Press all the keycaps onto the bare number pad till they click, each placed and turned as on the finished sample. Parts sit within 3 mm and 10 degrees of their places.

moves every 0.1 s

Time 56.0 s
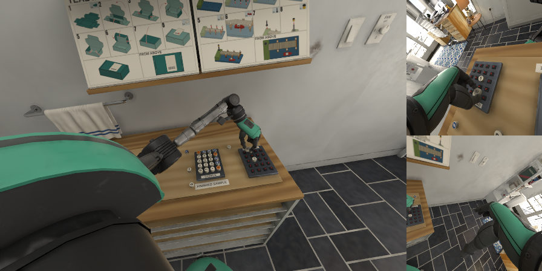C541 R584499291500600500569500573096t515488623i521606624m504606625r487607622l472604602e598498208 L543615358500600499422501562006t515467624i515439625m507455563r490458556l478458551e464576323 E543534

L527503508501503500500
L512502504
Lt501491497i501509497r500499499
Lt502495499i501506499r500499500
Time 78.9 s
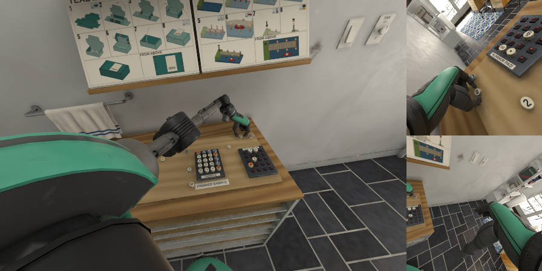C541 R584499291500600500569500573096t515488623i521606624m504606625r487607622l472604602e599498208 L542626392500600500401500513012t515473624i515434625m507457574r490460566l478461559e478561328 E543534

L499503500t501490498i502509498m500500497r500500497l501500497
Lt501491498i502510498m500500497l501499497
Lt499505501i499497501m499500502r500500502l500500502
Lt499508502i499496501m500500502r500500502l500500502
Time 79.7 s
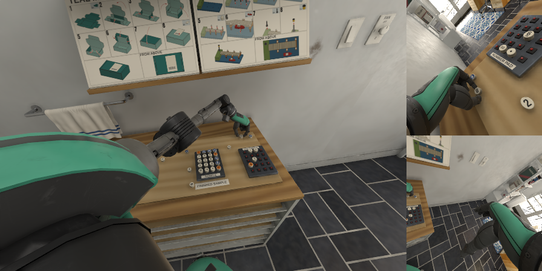C541 R584499291500600500569500573096t515488623i521606624m504606625r487607622l472604602e599498208 L542626392500600500401500513009t515470625i515436626m506457574r490460566l478461559e478561328 E543534

Lt500493500i500505500
Lt500496500i500503500
L499496499t501495498i501504498
L500491499t501491497i501508497m500500498r500500498l501500498
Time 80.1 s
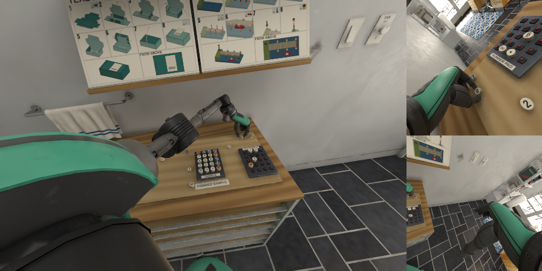C541 R584499291500600500569500573096t515488623i521606624m504606625r487607622l472604602e599498208 L542626392500600500401500513005t515467625i515438626m506457574r490460566l478461559e477562328 E543534

L501488498500498500500t501489496i502511496m500500497r500500497e484503503
L501489495500495500500t501491497i501508498m500500497l501500497
L502488487500488500500t501495499i501505499m500500497r500500497
L505485480500482499500t500497499i500504499m500500497r500500497l500500498
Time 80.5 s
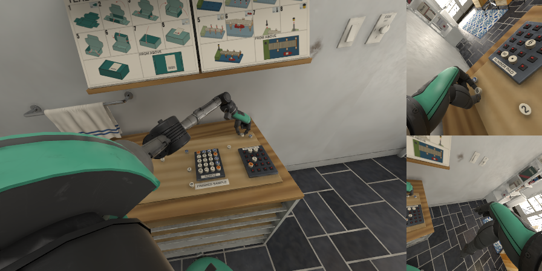C541 R584499291500600500569500573096t515488623i521606624m504606625r487607622l472604602e598498208 L542622391499600500400499508004t515466624i516438625m506457571r490460563l479461557e467565329 E543534

L506483472500475499500t500496499m500500497l500500498
L509484464499469499500t500494498i501506498m500500497r500499498l500499498e461518489
L511486458499463499500t500493498i501507498m500500497r500499498l500499498e472524484
L512490455499459499500t501492498i501508498m500500497r500499498l500499498e484525482
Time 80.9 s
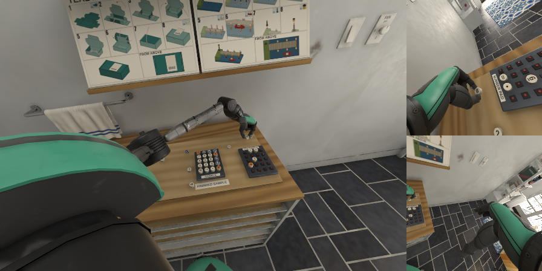C541 R584499291500600500569500573096t515488623i521606624m504606625r487607622l472604602e599498208 L545615377499600500407499464004t515467624i516439625m507457567r491459560l479460554e452573325 E543534

L512494454500457499500t501490497i501509497r499499498l500499498
L513497454500455499500i501510497m500499498r499499498l500499498
L513500453500454500500t501489497m500499498
L513501453500453500500r500499498l500499499
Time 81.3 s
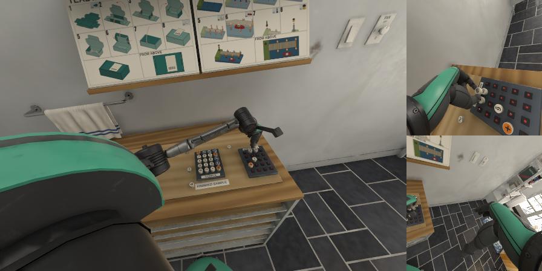C541 R584499291500600500569500573096t515488623i521606624m504606625r487607622l472604602e599498208 L548614362500600500438500422004t515466624i515439625m507456564r490458557l478459552e453582318 E543534

L512502454500455500500
L511503459500460500500
L509503466500467500500
L506502478500478501500
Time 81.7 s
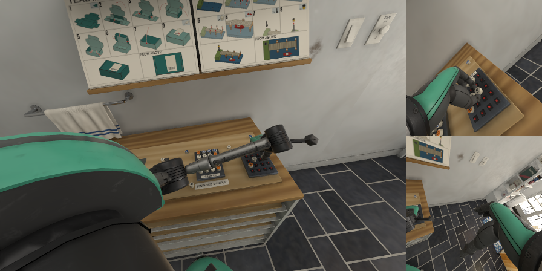C541 R584499291500600500569500573096t515488623i521606624m504606625r487607622l472604602e598498208 L553615343501600501496501400004t515466624i515439625m507456563r490458556l478458551e468590310 E543534

L503501488499488501500
hold
Lt501494498i501507498r500499500
Lt501496499i500504499m500500501r500500501l501501501
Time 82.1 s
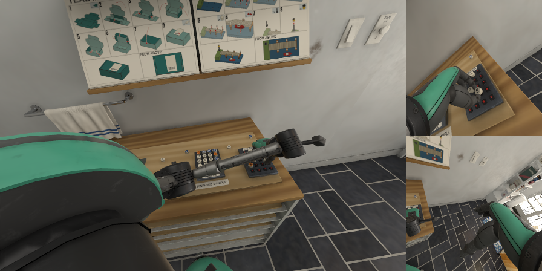C541 R584499291500600500569500573096t515488623i521606624m504606625r487607622l472604602e599498208 L553615340501600500507500400004t515466624i515439625m507456563r490458556l478458551e472591308 E543534

Lm500500502r500500502l501501502
Lm500500503r500501502
Li501504499r500500502
hold
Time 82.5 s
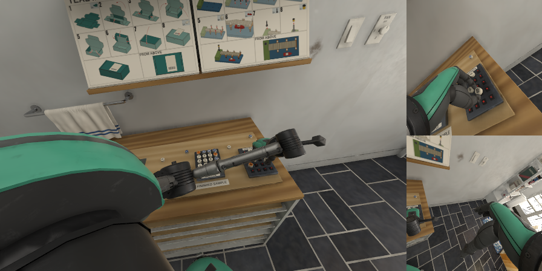C541 R584499291500600500569500573096t515488623i521606624m504606625r487607622l472604602e598498208 L553615340500600500507500400005t515467624i515438625m507456566r490458559l479459553e472591308 E543534

hold
L497504500500493500500
L494508501500486500500e506501497
L494511501500487500500
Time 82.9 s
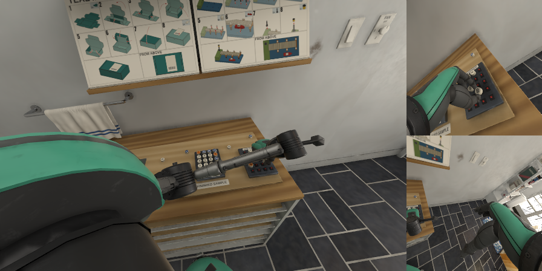C541 R584499291500600500569500573096t515488623i521606624m504606625r487607622l472604602e599498208 L553616340500600500513500401005t515467624i516438625m507456566r490458559l479459553e473591307 E543534

L496511502500492500500
L498510500
L499507500m500500501r500501501l500501501
hold
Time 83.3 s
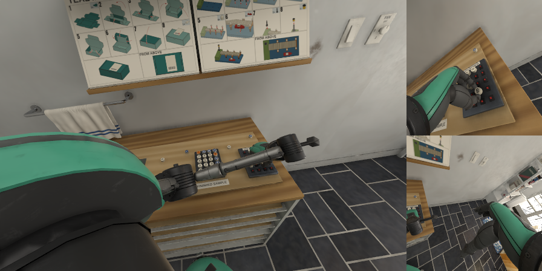C541 R584499291500600500569500573096t515488623i521606624m504606625r487607622l472604602e599498208 L551621341500600500523500403005t515466624i516438625m507456566r490458559l479459553e474592306 E543534

L500502500
Lt501495499i500505499
Lt501496499
Lt502495499i501506499r500499499
Lt502494498i501507498m500500499l500499499
Lt502492498i501508498m500500498r500499498
Lt502491498i501509497m500500497r500499498l500499498
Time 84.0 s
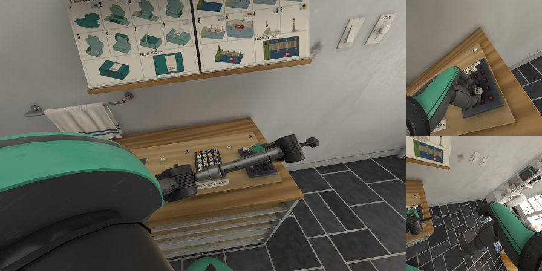C541 R584499291500600500569500573096t515488623i521606624m504606625r487607622l472604602e599498208 L551621341500600500523500403004t515466624i515439625m507456566r490458559l478459553e473592306 E543534

Lt502490497r499499498
Lt501495499i501505499m500500499r500500499
L501499500t500501500i500499500m500500502r500501501l500500501
Li500499500m500500502
L500498500t500502500i500499500
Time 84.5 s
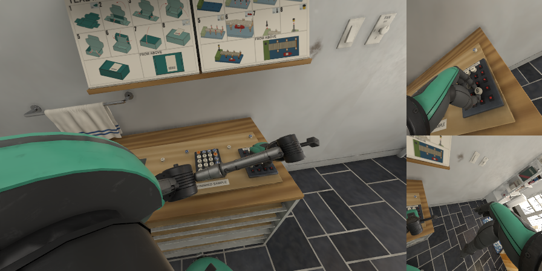C541 R584499291500600500569500573096t515488623i521606624m504606625r487607622l472604602e599498208 L551621341500600500523500403006t515467624i515437626m507456566r490458558l478459553e474592306 E543534

L500496500t501502500i500498500
L500492500t501503500i500497500
L501489498499500500500t500503500
L501489495496500499500t500503500m500501503r500500502l500500502
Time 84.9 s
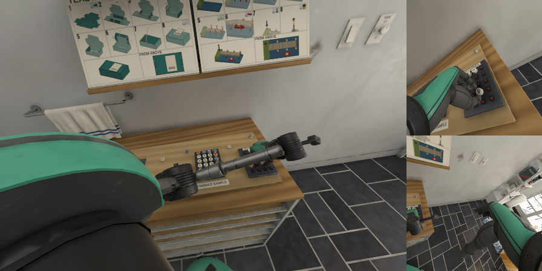C541 R584499291500600500569500573096t515488623i521606624m504606625r487607622l472604602e599498208 L551618340500600499522499403010t515470624i515435625m507456566r490458559l478459553e474591306 E543534

L502492493493500498500m500501505
L502496492493500498500m499500505l501502503
L502501493495500499500t500501500m499500505r500500502l501502503
L501507496m500500502l500501502
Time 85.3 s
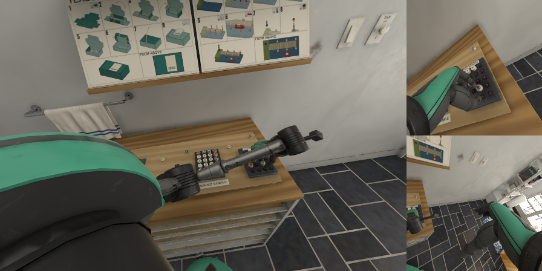C541 R584499291500600500569500573096t515488623i521606624m504606625r487607622l472604602e599498208 L552617337503600491522491403012t515472624i515434626m506456572r490458561l478460556e475592306 E543534

L500513499m500500502r500500502l500500502
L500517500r500500502
L500519499l501500502
L500518498i499497501m500500501r500500502
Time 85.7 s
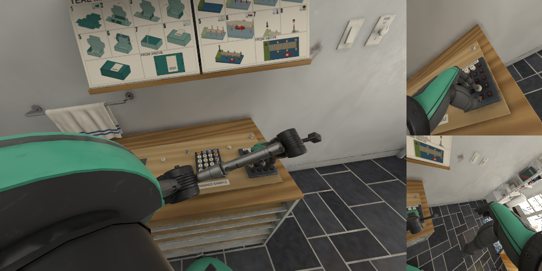C541 R584499291500600500569500573096t515488623i521606624m504606625r487607622l472604602e599498209 L553619338504600493523492403011t515473624i515437624m506457573r490458564l478461559e476592306 E543534

Li499496502
Li499495502r500501501
Li499493502r500501501
L501515496i499492503
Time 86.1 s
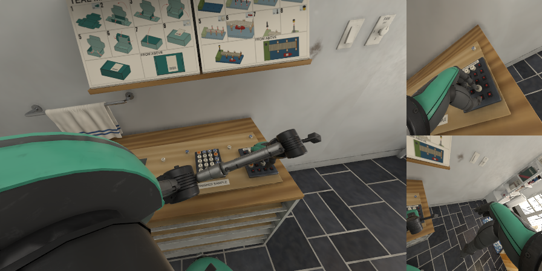C541 R584499291500600500569500573096t515488623i521606624m504606625r487607622l472604602e599498209 L553619339504600494523493403011t515473624i515438624m506457574r490459565l479461559e475592306 E543534

L501507496i499492503
L500498497i499492503
L496496501497500501500i499493502
L490495505499498501500i499494501
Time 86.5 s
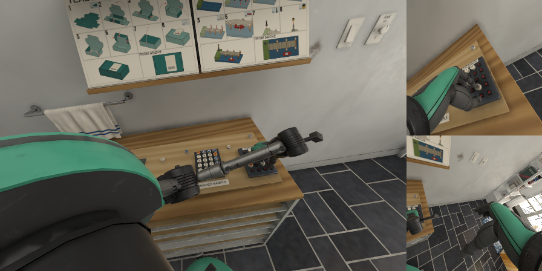C541 R584499291500600500569500573096t515488623i521606624m504606625r487607622l472604602e598498208 L552617337503600491523491403014t515473624i515431627m506457574r490459565l479461559e475592305 E543534

L476493511502495501500i500498500
L461490518505493501500i500503499e484516481
L443490526506489501500i500505499e481526465
L430493530505486502500i500504499e476524465
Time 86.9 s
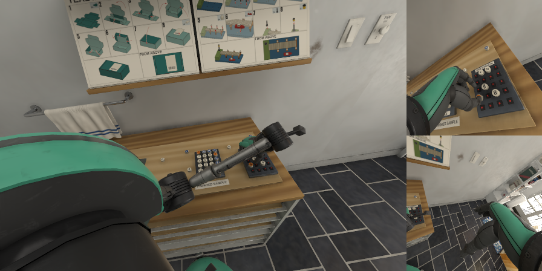C541 R584499291500600500569500573096t515488623i521606624m504606625r487607622l472604602e599498208 L538614344502600496532495405014t515473624i515432626m506457574r490459565l479461559e469597299 E543534

L423495531504485503500e467514479
L421497529503485502500
L421499525501484501500
L421499522501484501500
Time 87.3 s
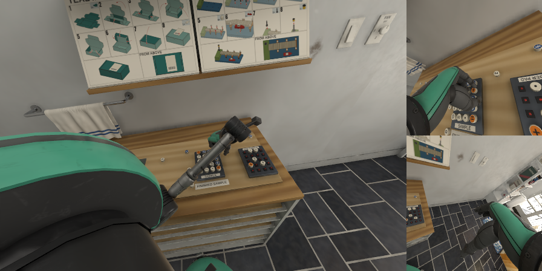C541 R584499291500600500569500573096t515488623i521606624m504606625r487607622l472604602e598498208 L511613355501600500548499412013t515473624i515433626m506457574r490459565l479461559e454601293 E543534

L422499519500485501500
L422499515500485501500
L422500512500484501500
L421500508501484501500e466497484
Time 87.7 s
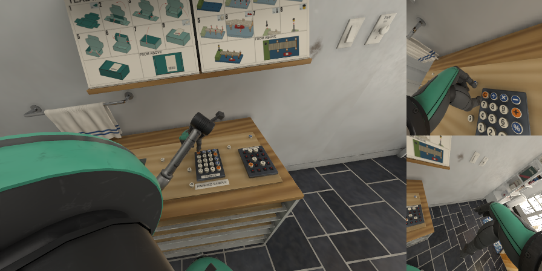C541 R584499291500600500569500573096t515488623i521606624m504606625r487607622l472604602e599498208 L476613363501600500568499426013t515473624i515433626m506457574r490459565l479461559e440601288 E543534

L421500505501485501500e468496482
L422499501500485501500e473496480
L422499498500484501500e478496479
L422499494500484500500e481496479
